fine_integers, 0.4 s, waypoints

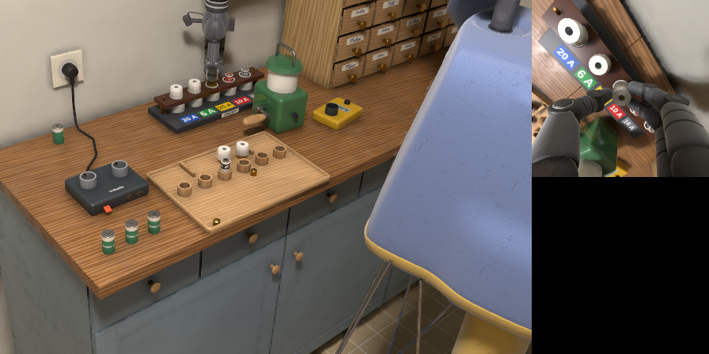R 797 -166 964, 0 1 -100, 56 -83 0, 23, tips 0 -24 176, 15 22 178, -15 22 178. Camera -201 1221 1817, 41 -71 -57, -83 -55 9
79724,-16611,96427,-29985,-9182,-100,2349,0,-2410,17600,1517,2151,17789,-1517,2227,17786

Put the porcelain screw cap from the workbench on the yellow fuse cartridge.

79716,-16591,95550,-29979,-9185,-111,882,0,-1395,17272,1517,1319,17539,-1517,1405,17548
